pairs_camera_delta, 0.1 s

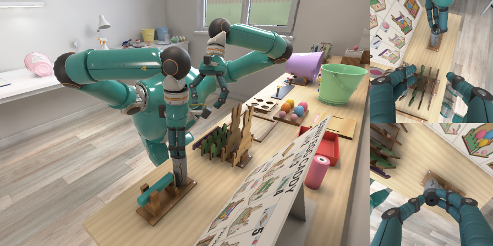R -15 72 559, 3 86 50, -7 50 -86, 19, tips 0 -19 145, 12 17 146, -12 18 146. L 70 -69 658, -18 98 4, -90 -18 41, 59, tips 0 39 145, 12 -37 146, -12 -37 146. Base. Camera 1261, -3 -86 -50

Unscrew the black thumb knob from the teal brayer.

R: position x=-2 y=+0 z=+0 rotation rx=-1.1 ry=-23.3 rz=-13.8 grip=-15 thumb thumb_x=+0 thumb_y=+8 thumb_z=-3 index index_x=+0 index_y=-7 index_z=-2 middle middle_x=+0 middle_y=-7 middle_z=-2 | L: position x=+0 y=+0 z=+0 grip=+1 thumb thumb_x=+0 thumb_y=+0 thumb_z=+0 index index_x=+0 index_y=+0 index_z=+0 middle middle_x=+0 middle_y=+0 middle_z=+0 | base forward=+0 left=+0 turn_left=+0.0
